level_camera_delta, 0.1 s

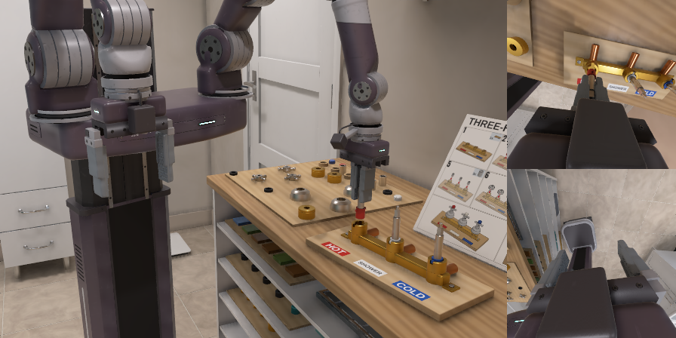R -177 231 720, 0 100 0, -76 0 -65, 94. L 226 365 1022, -1 100 0, 54 1 -84, 13. Base. Camera 491, 0 29 96, 100 1 0

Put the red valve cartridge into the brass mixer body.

R500500500500500500500 L499504500500501500487 B500500500
